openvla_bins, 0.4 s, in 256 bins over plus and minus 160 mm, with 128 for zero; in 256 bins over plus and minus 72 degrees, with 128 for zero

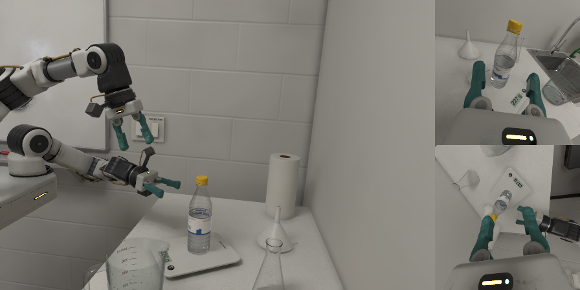R -190 -9 717, 28 93 23, -95 23 21, 50. L -141 126 884, 89 27 -38, -43 16 -89, 72. Camera 1402, 6 -98 -21

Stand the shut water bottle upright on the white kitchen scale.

done
